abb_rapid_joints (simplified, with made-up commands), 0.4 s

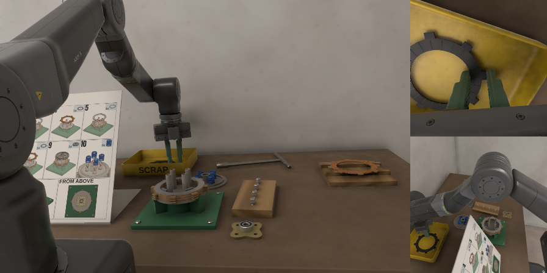R joints -3 75 40 0 66 -20, 774 -24 838, 0 0 -100, 39 -92 0, 21. Torso joints 512. Base. Camera -218 -307 1128, 96 17 -21, 16 -98 -8
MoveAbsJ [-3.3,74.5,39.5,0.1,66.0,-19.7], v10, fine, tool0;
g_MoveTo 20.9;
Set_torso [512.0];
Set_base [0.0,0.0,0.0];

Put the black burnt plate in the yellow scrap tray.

MoveAbsJ [-3.4,74.5,39.5,0.1,66.1,-19.6], v10, fine, tool0;
g_MoveTo 35.9;
